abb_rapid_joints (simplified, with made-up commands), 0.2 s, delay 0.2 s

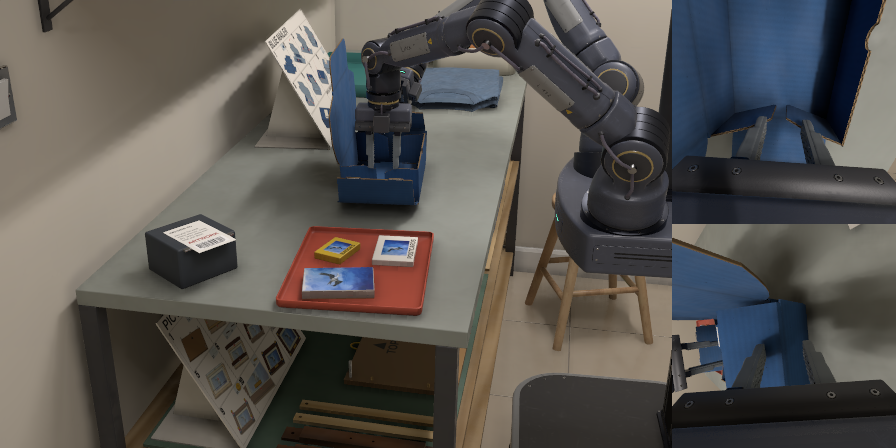R joints 14 35 0 88 36 51 -33, 569 -193 921, 29 67 -68, 1 -72 -70, 44. L joints -8 48 20 76 -36 70 -49, 539 55 912, 0 0 -100, -100 -3 0, 40. Torso joints 465. Base. Camera 284 1783 1540, 19 -90 -40, -98 -19 -2
T_ROB_R: MoveAbsJ [14.3,35.4,0.2,88.1,35.7,50.5,-33.2], v10, fine, tool0;
T_ROB_R: g_MoveTo 43.7;
T_ROB_L: MoveAbsJ [-8.4,48.2,20.4,76.2,-35.7,70.1,-48.7], v10, fine, tool0;
T_ROB_L: g_MoveTo 40.3;
Set_torso [464.9];
Set_base [0.0,0.0,0.0];

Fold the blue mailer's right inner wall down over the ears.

T_ROB_R: MoveAbsJ [-1.2,31.1,-7.4,98.7,25.4,28.6,-24.1], v400, fine, tool0;
T_ROB_L: MoveAbsJ [-8.3,48.6,20.3,76.4,-35.7,69.8,-48.7], v20, fine, tool0;
T_ROB_L: g_MoveTo 40.5;
